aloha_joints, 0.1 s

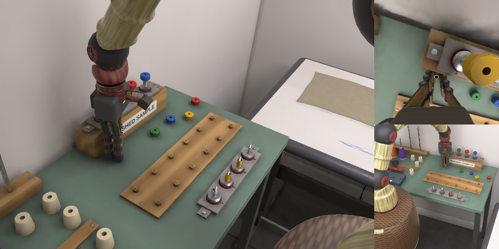R joints 11 30 34 79 0 37 -33, 637 -123 23, 0 -1 -100, 37 -93 0, 12. Torso joints 253. Camera 147 349 623, 42 -68 -60, -82 -57 7
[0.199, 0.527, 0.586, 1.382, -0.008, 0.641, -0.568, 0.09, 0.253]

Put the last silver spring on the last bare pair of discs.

[0.198, 0.518, 0.582, 1.386, -0.008, 0.651, -0.566, 0.06, 0.253]
